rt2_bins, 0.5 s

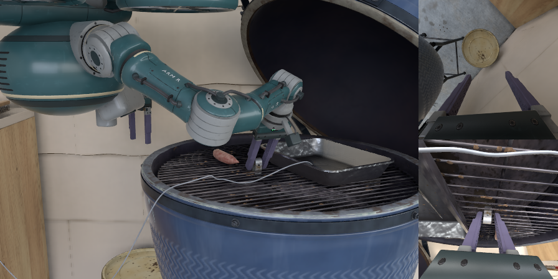R 347 -275 853, 18 48 -86, -93 37 1, 28. L 362 260 826, 0 0 -100, 0 100 0, 80. Camera -412 -945 1142, 65 72 -22, 74 -67 0

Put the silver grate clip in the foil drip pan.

0 128 128 128 127 129 128 223 128 128 128 128 128 128 0
